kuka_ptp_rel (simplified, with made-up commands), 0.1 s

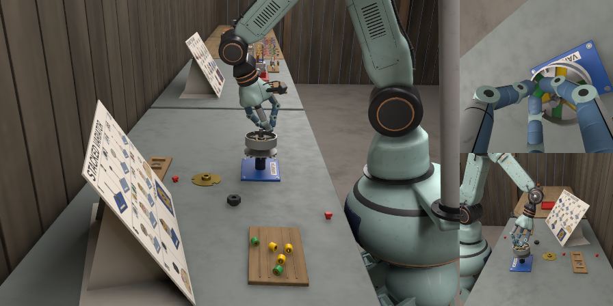R joints 15 5 122 -17 63 -35, 253 -153 136, -39 -22 -90, 78 44 -44, 10, tips 0 -11 145, 13 5 146, -13 5 146. Torso joints 192. Base. Camera 306 1012 512, 5 -93 -37, -100 -5 0

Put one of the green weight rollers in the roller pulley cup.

PTP_REL {A1 -0.05, A2 0.54, A3 0.25, A4 -0.12, A5 -0.73, A6 0.32}
GRIP(0.0)
